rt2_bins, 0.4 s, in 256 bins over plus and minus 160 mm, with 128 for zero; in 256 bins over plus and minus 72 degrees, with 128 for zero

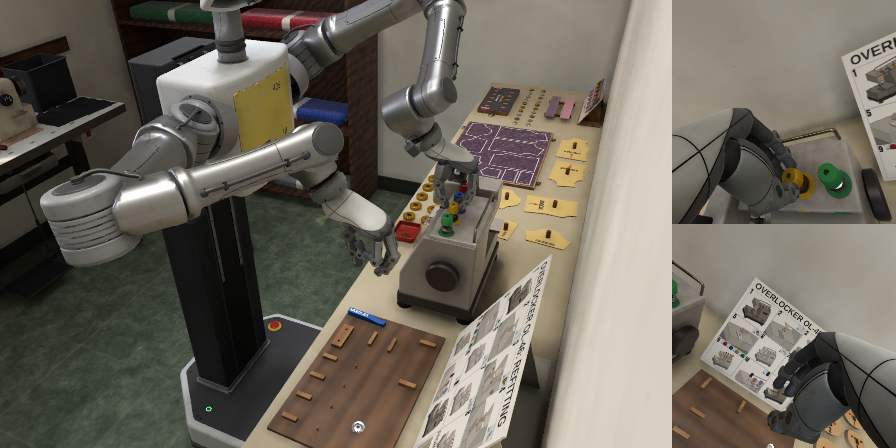R 494 -278 292, 0 0 -100, 100 1 0, 26, tips 15 30 134, 26 72 136, 6 71 135, -11 43 71. L 567 7 270, 0 -1 -100, -90 -44 1, 13, tips 16 -34 134, 25 -64 136, 6 -61 135, -11 -45 62. Base. Camera 804 -996 894, -38 74 -55, 90 44 -4

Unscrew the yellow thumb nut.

0 128 128 128 128 128 128 192 128 128 128 128 128 128 128 128 128 128 128 128 128 129 128 128 128 212 255 127 127 128 128 128 128 128 127 128 128 127 127 128 128 128
